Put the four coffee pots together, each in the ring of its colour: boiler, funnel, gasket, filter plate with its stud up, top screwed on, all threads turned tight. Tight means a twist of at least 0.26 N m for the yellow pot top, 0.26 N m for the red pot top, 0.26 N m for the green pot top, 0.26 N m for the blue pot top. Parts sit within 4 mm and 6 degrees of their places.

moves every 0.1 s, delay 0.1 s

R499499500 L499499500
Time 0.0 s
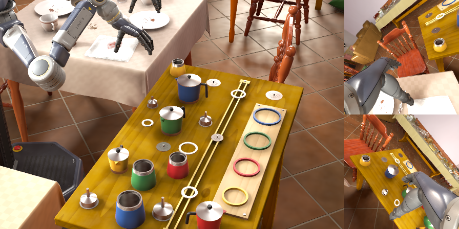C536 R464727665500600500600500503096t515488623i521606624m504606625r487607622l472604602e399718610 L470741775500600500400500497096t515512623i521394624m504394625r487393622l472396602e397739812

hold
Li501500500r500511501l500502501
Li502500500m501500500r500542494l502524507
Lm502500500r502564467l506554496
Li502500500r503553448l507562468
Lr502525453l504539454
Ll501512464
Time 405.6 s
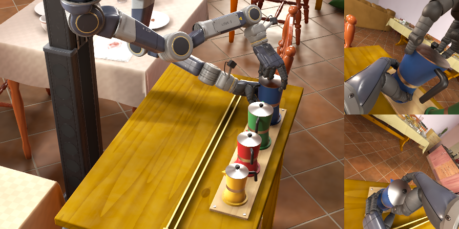C536 R583746643500600500564500423081t516502624i524598625m506598626r490543556l478541551e499701621 L583774645553548430420500439076t515502624i524412625m507411625r491460560l478461554e469741706

Lt500506500i500490500m500490500r500500502l501500502
Lt500504500r499500503l500500502
R498497500500499500500t502547491 Lt500501500i500493500m500494500r499500504l500500503
R498497499500487500500e498510483 Lt500498500r499499503l500500502
R498497498501470500500 Lr500500502l500500502
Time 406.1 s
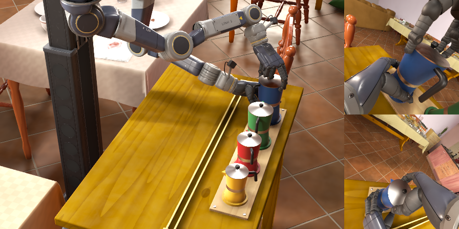C536 R583746643500600500566500425081t516502624i524598625m506598626r490543556l478541551e499700621 L583774644553548430420500439091t515507625i524401626m507401625r490460563l478460557e469741706

R497497497501458500500 Lr500500502
R497496497501451499500 Lr500500502l500500501
R497496498500447499500
R498496499500448499500e492506469
R499496499501450500500 Lt500497500i500502500m500502500l501501501
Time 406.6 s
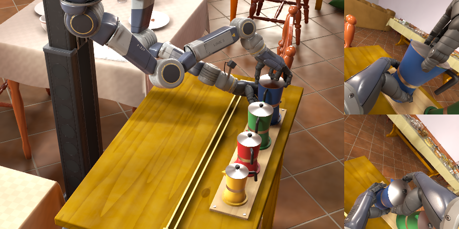C536 R583746642499600500600501500081t516502624i524598625m506598626r490543556l478541551e492713602 L583774644553548430420500439090t515506624i524401626m507401626r490460566l478460559e469742706

R499496499501451500500 Lt500495500i500504500m500505500
R500496499501453500500 Lt500495500i500504500
R500495499501456500500 Lt500495500i500504500m500505500
R499495500501462500500t501547491e519472503 Lt500499500i500504500m500505500
R499496500501467500500 Lt500501500i500504500m500505500
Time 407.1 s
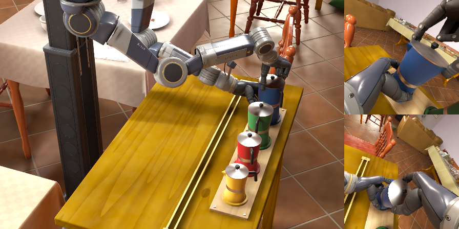C536 R583746641500600500565500576081t516502624i524598625m506598626r490543556l478541551e495708595 L583774644553548430420500439080t515501624i524406626m507406625r490460566l479461560e469741706

R499496500500470500500 Lt500501500i500504500m500505500
R498495501501483500500 Li500504500m500505500
R497495502501499500500 Li500504500m500505500
R497496501500510500500 Li500504500m499500500
R497496500500515500500 Li500504500m500499500
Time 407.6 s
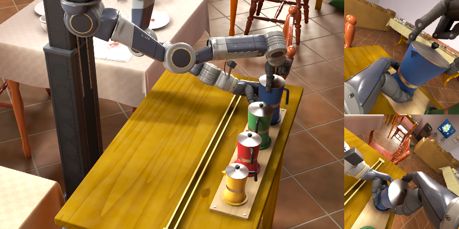C536 R584746641500600500540500591081t515502624i524598625m506598626r490543556l478541551e501698598 L583774645553548430421500439076t515503624i524412626m507412626r490460566l479461560e469741706

R498496500500526500500 Lt500486501m500506499r500500499l500499499
R498497501500539500500 Lt501471500i499511500m500513498r500500497l500500498
R497497501500545500500 Lt502458496i498518499m499520496l501500497
R497496502501546500500 Li498519498r500500497l501500497
R498496502501547500500 Lt503459495i499520498m500520496r500500497
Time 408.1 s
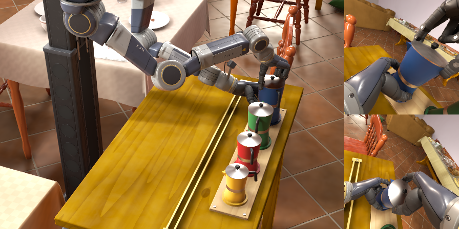C536 R583746641500600500586501551081t514502624i524598625m506598626r490543556l478541551e494710593 L583774644553548430420500440072t515499624i523413626m506413625r490460564l479461557e469741706

R498496502500548500500 Lm500520496r500500497l501500497
R498496502499549500500 Lr500500497l500500498
R499496503499549500500 Lr500500497l500500498
R499496502499549501500 Lr500499497l500500498
R499496502500549501500t505547491m500475497 Lt503462496i498518499m499519497r500500498
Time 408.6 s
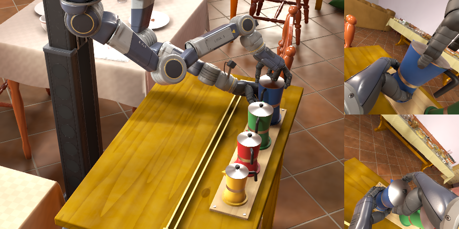C536 R583746642500600501593500464081t514502624i524598625m506598626r490543556l478541551e494711604 L583774644553548430420500439071t515499625i524413625m507413625r490460559l479461554e469741706

R498496502500540500500 Lt501481500i499509500m500509499r500500499
R497496501499524500500 Lt500501500i500499500m501500500r500500502l500500501
R497496500499511501500 Lt500502500i500499500m500499500r500500502
R498496500500504501500 Lt500502500i500497500m500497500
R498496500 Lt500502500i500496500m500496500
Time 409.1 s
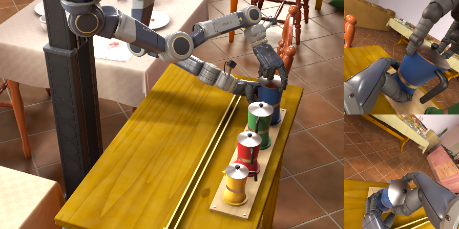C536 R583746643500600500564500423081t516502624i524598625m506598626r490543556l478541551e499700619 L583774645553548430420500439076t515503624i524412626m507411625r490460560l479461554e469741706

Lt500506500i500490500m500489500r500500502l500500502
Lr500500503l500500504
Lt501501500m500494500r500500504
R498496498500487500500 Lr499499503l500500503
R498496498500470500500 Lr500500502
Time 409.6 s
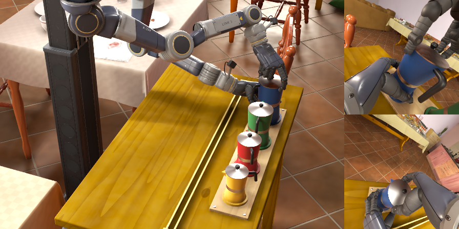C536 R583746643500600500566500425081t516502624i524598625m506598626r490543556l478541551e499700620 L583774644553548430420500439091t515507624i524401626m507401625r490460563l478461558e469741706

R497497497500459500500 Lt500499500r500500502l501500502
R497496497501451500500 L498498499
R497496498501446499500e488516461
R498496499501447499500e492507467
R499496499501450500500e499498477 Lt500497500i500502500m500502500
